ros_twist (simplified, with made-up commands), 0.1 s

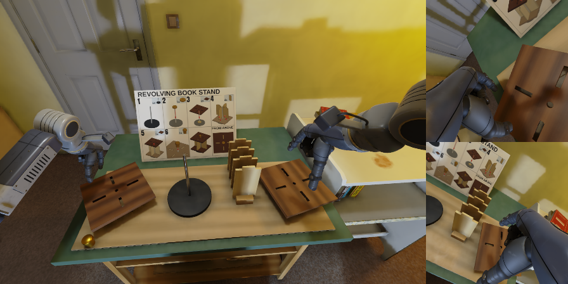R 407 -229 285, 0 17 -99, 100 1 0, 72, tips 15 -12 123, 15 105 124, 6 44 74, -10 40 67, -22 39 60. L 573 362 113, -27 15 -95, -96 -5 27, 41, tips 15 -9 125, 15 -85 126, 6 -44 74, -10 -40 66, -22 -39 59. Base. Camera 119 -6 605, 76 -5 -64, -7 -100 0

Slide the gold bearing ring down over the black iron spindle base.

right_twist: {linear: {x: 0.000, y: 0.000, z: 0.000}, angular: {x: 0.00, y: 0.00, z: 0.00}}
right_gripper: {position: 0.072}
right_thumb: {thumb_x: 0.000, thumb_y: 0.000, thumb_z: 0.000}
right_index: {index_x: 0.000, index_y: 0.000, index_z: 0.000}
right_middle: {middle_x: 0.000, middle_y: 0.000, middle_z: 0.000}
right_ring: {ring_x: 0.000, ring_y: 0.000, ring_z: 0.000}
right_little: {little_x: 0.000, little_y: 0.000, little_z: 0.000}
left_twist: {linear: {x: 0.007, y: 0.015, z: -0.069}, angular: {x: 0.00, y: 0.00, z: 0.00}}
left_gripper: {position: 0.042}
left_thumb: {thumb_x: 0.000, thumb_y: 0.000, thumb_z: 0.000}
left_index: {index_x: 0.000, index_y: 0.000, index_z: 0.000}
left_middle: {middle_x: 0.000, middle_y: 0.000, middle_z: 0.000}
left_ring: {ring_x: 0.000, ring_y: 0.000, ring_z: 0.000}
left_little: {little_x: 0.000, little_y: 0.000, little_z: 0.000}
cmd_vel: {linear: {x: 0.000, y: 0.000}, angular: {z: 0.00}}
